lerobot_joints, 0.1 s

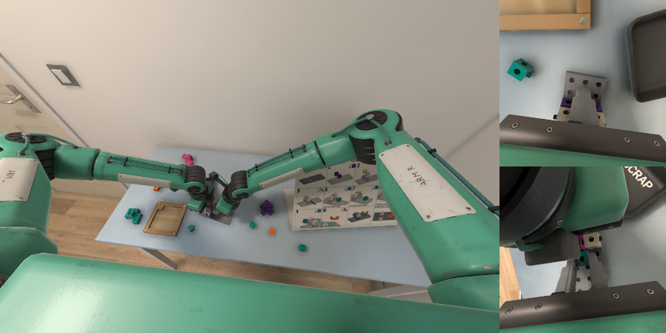R joints 85 1 -124 94 76 -27 26, 445 173 827, -3 50 -87, 97 -21 -15, 19. L joints 77 48 -115 114 65 -63 -27, 454 225 802, 1 0 -100, 98 -21 1, 0. Torso joints 699. Base. Head 6 50. Camera 132 10 1485, 64 7 -77, 11 -99 0
{"right_j1.pos": 85.5, "right_j2.pos": 0.7, "right_j3.pos": -124.2, "right_j4.pos": 94.4, "right_j5.pos": 76.2, "right_j6.pos": -26.8, "right_j7.pos": 26.2, "right_grip.pos": 17, "left_j1.pos": 77.1, "left_j2.pos": 47.6, "left_j3.pos": -115.3, "left_j4.pos": 114.2, "left_j5.pos": 64.7, "left_j6.pos": -62.8, "left_j7.pos": -27.3, "left_grip.pos": 0, "t1.pos": 699.2, "forward.pos": 0.0, "left.pos": 0.0, "turn_left.pos": 0.0, "pan.pos": 6.3, "tilt.pos": 50.0}

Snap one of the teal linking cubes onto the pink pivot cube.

{"right_j1.pos": 85.1, "right_j2.pos": -0.4, "right_j3.pos": -123.7, "right_j4.pos": 92.9, "right_j5.pos": 77.6, "right_j6.pos": -26.8, "right_j7.pos": 25.0, "right_grip.pos": 0, "left_j1.pos": 77.0, "left_j2.pos": 47.5, "left_j3.pos": -115.3, "left_j4.pos": 114.1, "left_j5.pos": 64.6, "left_j6.pos": -62.7, "left_j7.pos": -27.2, "left_grip.pos": 0, "t1.pos": 699.0, "forward.pos": 0.0, "left.pos": 0.0, "turn_left.pos": 0.0, "pan.pos": 6.3, "tilt.pos": 50.0}
